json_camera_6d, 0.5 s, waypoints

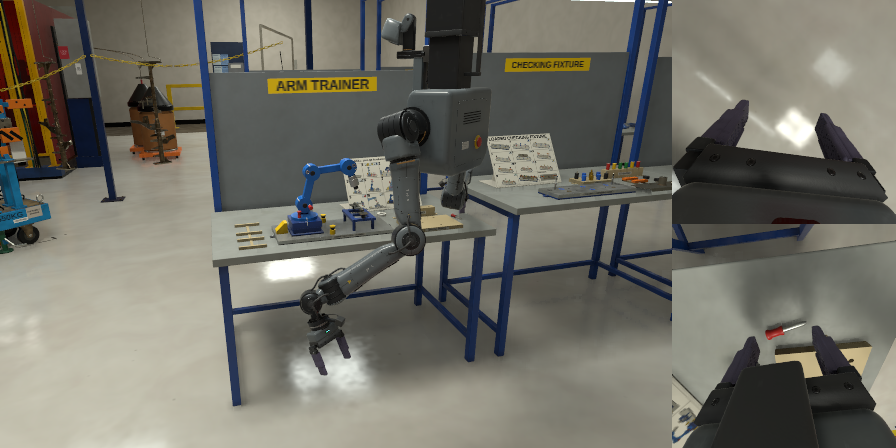R 608 -77 2294, 1 95 31, 34 29 -90, 76. L -3 438 1438, 36 93 5, -70 31 -64, 94. Base. Camera 1456, -2 -95 -31
{"right": {"position": [0.608, -0.077, 2.294], "rotation": [0.942, -0.116, 0.315, 0.335, 0.286, -0.898], "gripper": 0.076}, "left": {"position": [-0.003, 0.438, 1.438], "rotation": [0.610, -0.198, -0.767, -0.705, 0.306, -0.640], "gripper": 0.094}, "base": [0.000, 0.000, 0.000]}

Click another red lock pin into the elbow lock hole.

{"right": {"position": [0.605, -0.085, 2.298], "rotation": [0.975, 0.043, -0.216, -0.220, 0.291, -0.931], "gripper": 0.040}, "left": {"position": [-0.003, 0.438, 1.438], "rotation": [0.610, -0.199, -0.767, -0.705, 0.306, -0.640], "gripper": 0.094}, "base": [0.000, 0.000, 0.000]}
